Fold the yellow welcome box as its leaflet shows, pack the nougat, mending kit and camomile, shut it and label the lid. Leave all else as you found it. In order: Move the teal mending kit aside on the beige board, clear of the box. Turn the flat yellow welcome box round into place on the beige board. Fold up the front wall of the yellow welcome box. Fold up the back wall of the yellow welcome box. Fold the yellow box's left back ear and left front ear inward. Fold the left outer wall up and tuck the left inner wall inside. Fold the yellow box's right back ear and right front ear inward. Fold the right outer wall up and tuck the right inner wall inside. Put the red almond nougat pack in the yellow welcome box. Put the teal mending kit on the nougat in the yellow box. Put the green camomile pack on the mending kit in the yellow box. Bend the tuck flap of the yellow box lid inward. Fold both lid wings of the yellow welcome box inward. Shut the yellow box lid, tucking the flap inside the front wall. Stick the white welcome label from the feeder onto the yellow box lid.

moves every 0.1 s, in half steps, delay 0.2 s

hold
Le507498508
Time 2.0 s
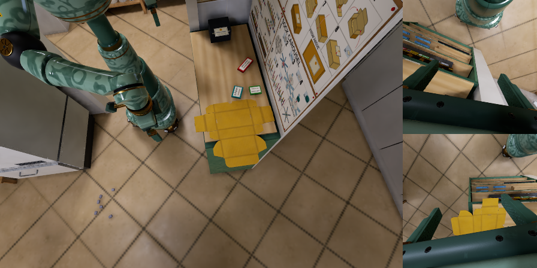C569 R450650314501600499471501596110e382588341 L430675475500600500470500596110e373622519

Le519494522
Le525492530
hold
R498498501
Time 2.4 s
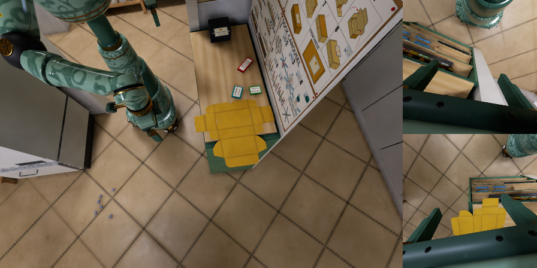C569 R450651314501600499471501596110e382588341 L430675475500600501470499596110e376621523

R498498501
hold
hold
hold
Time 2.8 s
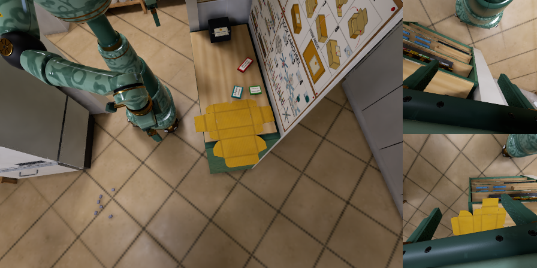C569 R450650314501600499471501596110e382588341 L430675475500600500470500596110e377621523

B500499500
B500497499
B499495499
B499492498
B499489498
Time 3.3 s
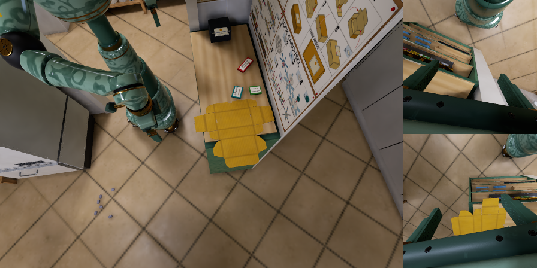C569 R450650314501600499471501596110e382588340 L430675474500600500471500596110e377621523

B498486497
B498484497
B498481496
B497479496
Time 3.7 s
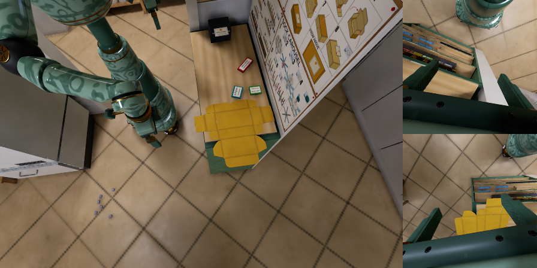C569 R449650307501600499472501596110e382588334 L431675468500600500471500596110e378621516

B497477495
B497475495
B497472494
B496470494
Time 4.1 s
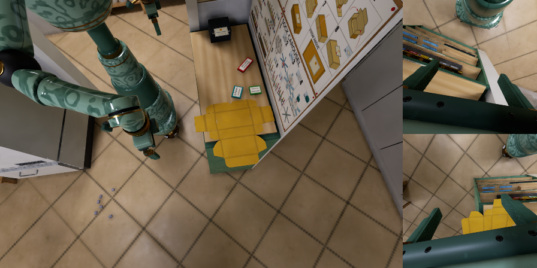C569 R449650298501600499473501596110e382588327 L433675458500600500472500596110e380621509

B496469494
B496467493
B496465493
B496464493
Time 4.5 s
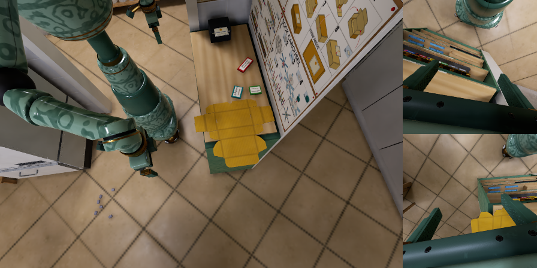C569 R448650281501600499475501597110e381588310 L435675442500600500474500597110e384621493

B496463493
B495462492
B495460492
B495460492
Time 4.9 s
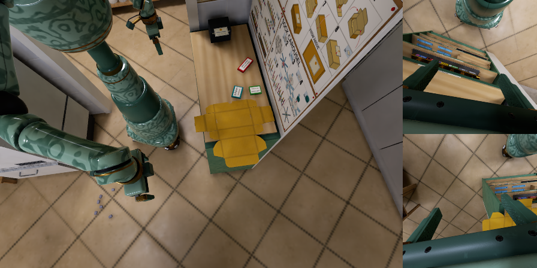C569 R447650266500600499477501597110e381588298 L437675427500600500476500597110e387621481

B495460491
B495459491
B495459492
B495459492
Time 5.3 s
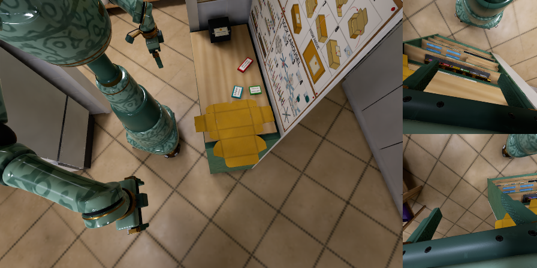C569 R445650247500600499479501598110e380588281 L439675408500600500479500598110e390621464

B495460492
B495460492
B495460492
B495462492
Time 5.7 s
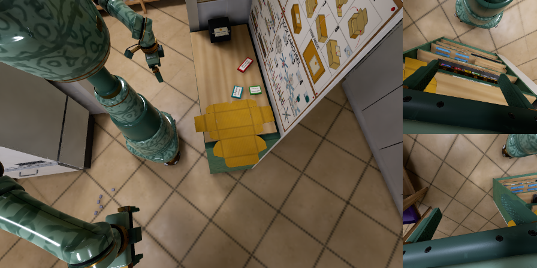C569 R442650228500600499481501598110e378588264 L441675389500600500481500598110e393621446

B495462492
B496463492
B496464493
B496466493
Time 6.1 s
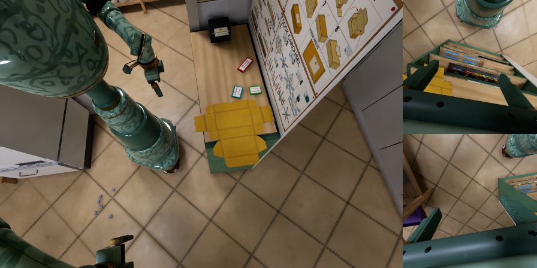C569 R440650209500600499484501599110e376588247 L442675371500600500483500599110e395621428

B496468493
B496469494
B496471494
B497473494
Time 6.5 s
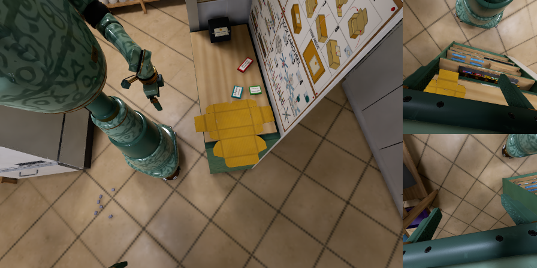C569 R437650194500600499486501599110e374588232 L442675355500600500485499599110e397621413

B497475495
B497478496
B497480496
B498482496
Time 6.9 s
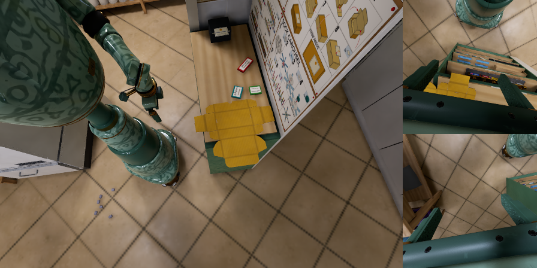C569 R435651181500600499487501599110e372588220 L442675343500600501487499599110e398621401

B498485497
B499488498
B499490498
B499493498
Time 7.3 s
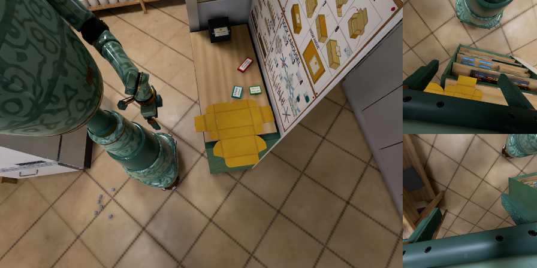C569 R433651173500600499488501599110e371588211 L442675334500600501488499599110e399621392

B499496499
hold
hold
hold
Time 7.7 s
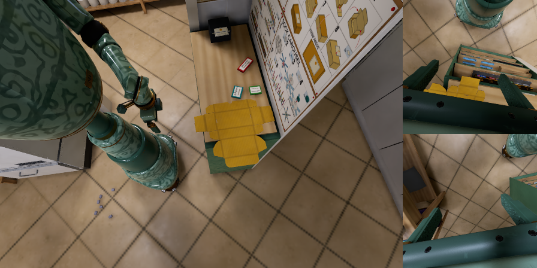C569 R432650170500600499489501599110e370588209 L442675332500600500488499599110e399621390

hold
hold
hold
hold
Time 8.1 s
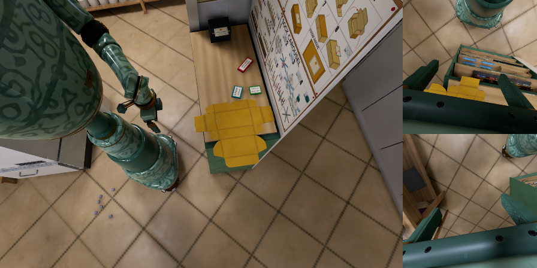C569 R432650171500600499489501599110e370588209 L442675332500600500488500599110e399621390

R503502501497498499500
R506510499496496500500
R512518496493494499500
R519524494487490498500
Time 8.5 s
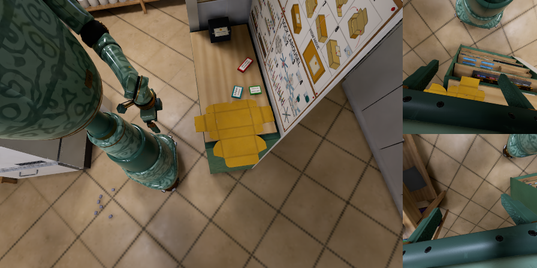C569 R433651171501600498488502599110e370588209 L442675332500600500488500599110e399621390

R526528493483484498500
R533532494480480497500
R542536493478474496500
R552536495472468495500
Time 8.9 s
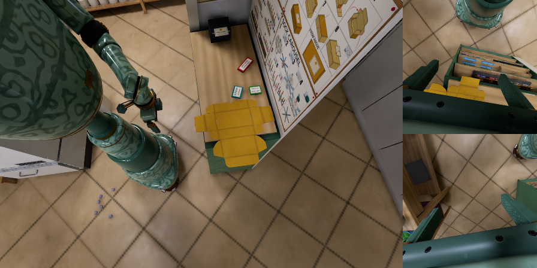C569 R438658169502599487477513596110e374591211 L442675332500600500488500599110e399621390

R563534498467462493500
R576532502464454492500
R592526510461446491500
R609518521459438491500
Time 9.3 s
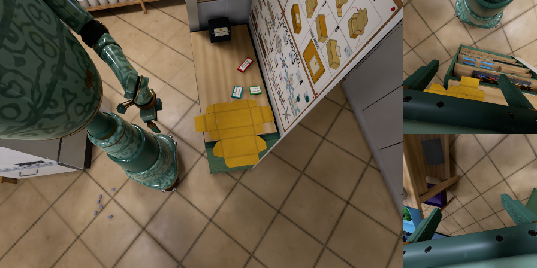C569 R449664168510595470457532585110e378595213 L442675332500600500488500599110e399621390

R625508537453430489500e539526522
R638498557450422488500e541528525
R648488584448414487500e544524526
R650478610447408486500e545518524
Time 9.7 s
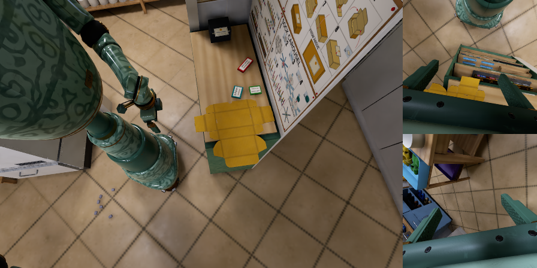C569 R477668175539578451427558535110e388601218 L442675332500600500488500599110e399621390

R650470639444400485500e547514524
R643466671441394484500
R626464695439390483500
R602468718439388483500
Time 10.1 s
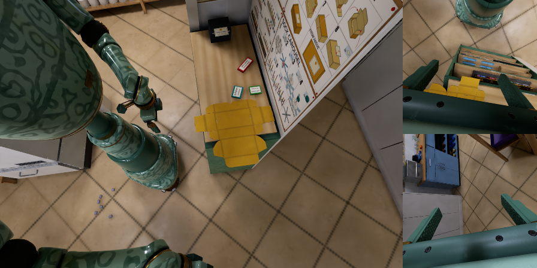C569 R504663198572557461431564467110e396604221 L442675332500600500488500599110e399621390

R571476732445386482500
R534490730451386485500
R497508720453386489500
R463524695453388493500e550488516
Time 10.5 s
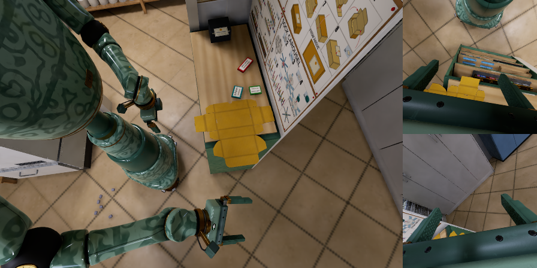C569 R524658250590540516501536407110e410604228 L442675332500600500488500599110e399621390

R435540665453394498500
R416552627454400502500
R408556591454406504500e542482514
R407558550455416509500e536482512
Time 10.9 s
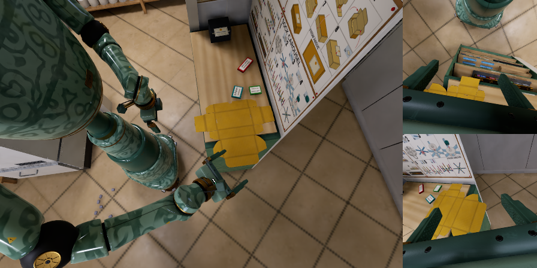C569 R515664282566549557562507422110e418602230 L442675332500600500488500599110e399621390

R411558521456424510500e533482511
R420552495457432512500e533482510
R431544478461442512500
R444536469465452512500
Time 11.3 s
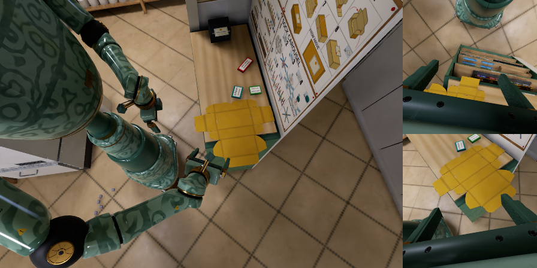C569 R497677292526573564595493470110e426598233 L442675332500600500488500599110e399621390

R456526465470462512500
R467518468475472509500
R477512474481480506500e507494505
R485508481488486504500
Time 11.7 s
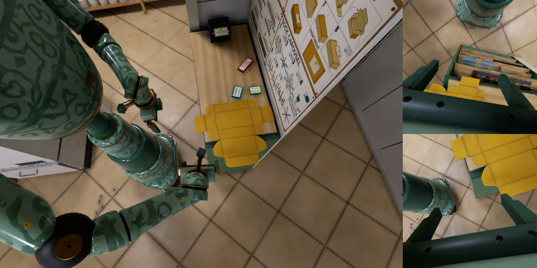C569 R486684286501587549600497503110e431595234 L442675332500600500488500599110e399621390

hold
R497500499498498501500
hold
hold
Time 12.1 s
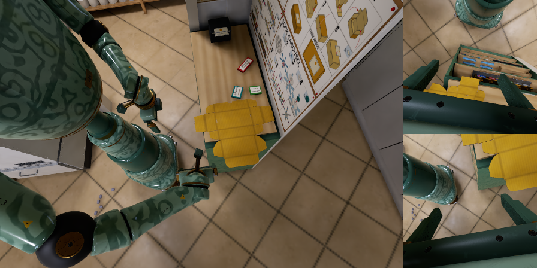C569 R484685282496590542599500511110e432594235 L442675332500600500488500599110e399620390

hold
L500500500
L505500502501500497500
L515502503502498492500
L524506507504498486500
L537508510504498482500
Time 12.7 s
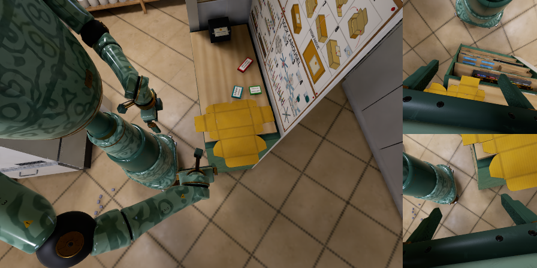C569 R483685282495591542599500511110e432594235 L443675332501600501488499599110e399620390

L547506511505500477500
L558504514507500471500e512498505
L569502515506502465500e512496505
L581498515508506459500e516494509
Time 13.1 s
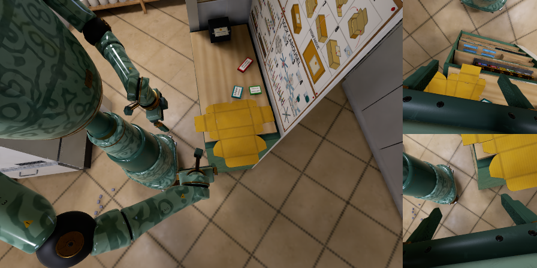C569 R483685282495591542599500511110e432594235 L452677334516599505487497599110e401619391

L591490517509510454500e520490512
L600482516509514450500e521490514
L604472512511522444500e522488515
L605460505513530441500e525488516
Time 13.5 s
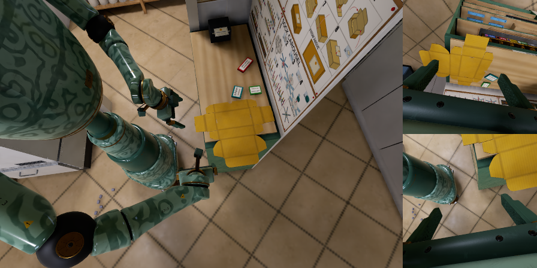C569 R483685282495591542599500511110e432594235 L470676338544589509491494599110e405618392

L602450495516536441500e525486516
L594442485519544439500e526484518
L582438476525554441500e527482520
L565442465530560443500e527482520
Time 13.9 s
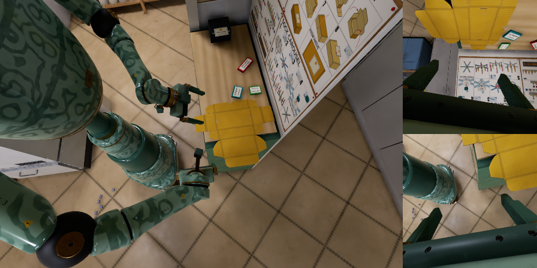C569 R483685282495591542599500511110e432594235 L495666337581558501513481597110e412614395

L549450455537566446500e528480519
L529464453542570452500e527480520
L511484453551574459500e527478520
L495508462559574466500e527476520
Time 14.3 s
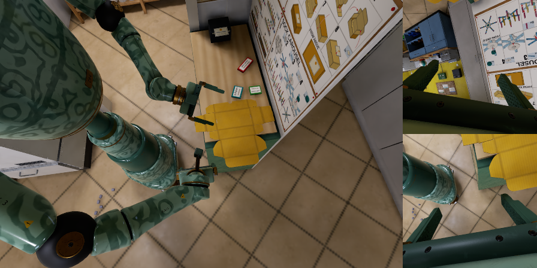C569 R483685282495591542599500511110e432594235 L505656330592531475538452579110e416611398

L485532476564572472500e527476520
L479554500569570476500e527474520
L477572524575566482500e525474521
L480582552579558487500e524474519
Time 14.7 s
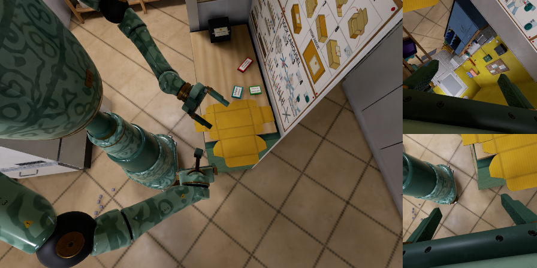C569 R483685282495591542599500511110e432594235 L504660323576530442551418525110e422606402

L488586579581550490500e521474518
L497582604581544495500e520474516
L505572622580536497500e519474515
L512558635577528499500e517476514
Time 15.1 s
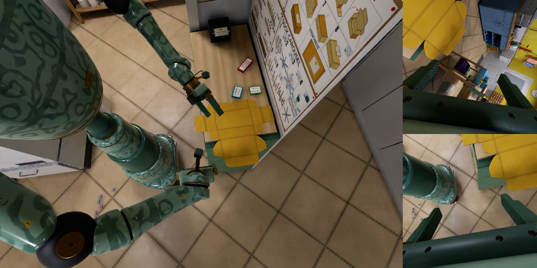C569 R483685282495591542599500511110e432594235 L501677336555559441540419456110e426601405

L520542642574522498500e516478512
L523526640569518497500e515478510
L525510634563512498500e514480508
L526498623554508498500e510484506
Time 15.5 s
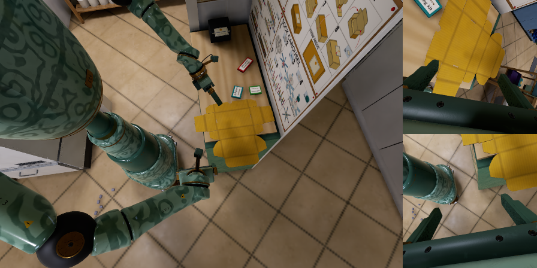C569 R483685282495591542599500511110e432594235 L504688365546584471525456414110e430597408

L524492607546506498500e509486504
L520488587539504497500e508490502
L514488568531502499500e506492503
L510488547522500499500e504494503
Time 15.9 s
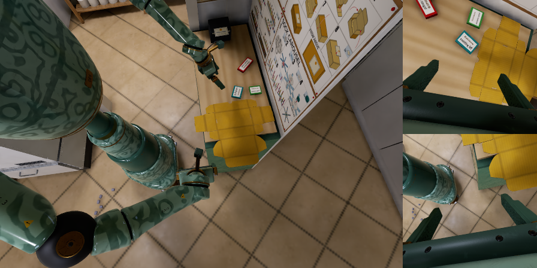C569 R483685283495591542599500511110e432594235 L509688390547588501519491402110e432593410

L505492527512500498500e502496499
L503496510e501498497
Le499500498
hold
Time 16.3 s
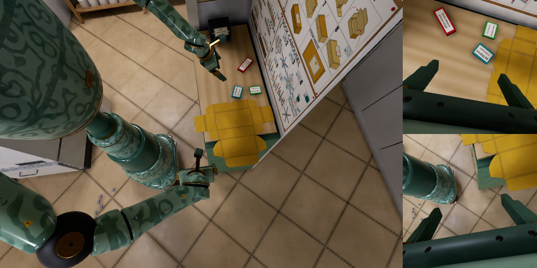C569 R484685282495591542599500511110e432594235 L511686399548587513518505402110e433592411

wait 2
L498498501
hold
Re500502496 Le502502508
R499498498
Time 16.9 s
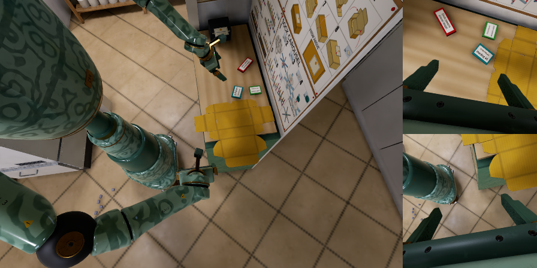C569 R483685282495591542599500511110e432594235 L511686399548587513518505402110e433591411

Re500506491 Le504502512
Re500506491 Le506502515
Re501508488 Le505504518
Re501508488 Le505504518
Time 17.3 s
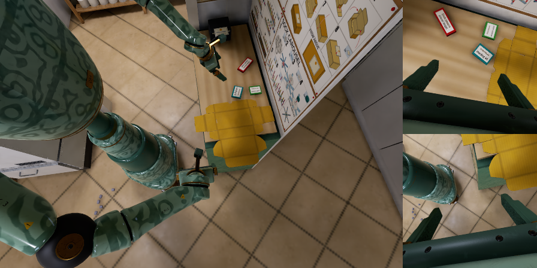C569 R484685282496591542599500511110e432594234 L511686399548587513518505402110e433592413

R498498501e501510488 Le505506518
Re500512487 Le506506519
Re500512487 Le506506519
Re500514487 L500498500e504508520
